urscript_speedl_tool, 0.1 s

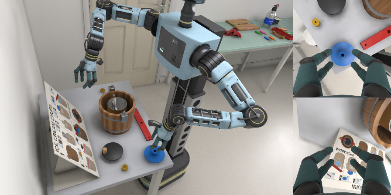R -237 724 887, -26 93 -25, 78 5 -63, 42, tips 18 -29 131, 19 29 131, -19 29 131, -19 -29 131. L 146 850 640, -28 96 3, 14 1 99, 46, tips 19 31 131, 19 -31 131, -19 -31 131, -19 31 131. Base. Camera 952, 8 66 75, 99 -12 0

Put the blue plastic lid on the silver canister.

speedl(in_tool([0.000, 0.000, 0.000, 0.00, 0.00, 0.00]), a=5) # right
rq_move(159) # right
set_thumb([0.000, 0.000, 0.000]) # right
set_index([0.000, 0.000, 0.000]) # right
set_middle([0.000, 0.000, 0.000]) # right
set_ring([0.000, 0.000, 0.000]) # right
speedl(in_tool([-0.019, 0.007, 0.104, 0.00, 0.00, 0.00]), a=5) # left
rq_move(154) # left
set_thumb([0.000, 0.000, 0.000]) # left
set_index([0.000, 0.000, 0.000]) # left
set_middle([0.000, 0.000, 0.000]) # left
set_ring([0.000, 0.000, 0.000]) # left
set_base([0.000, 0.000, 0.00])
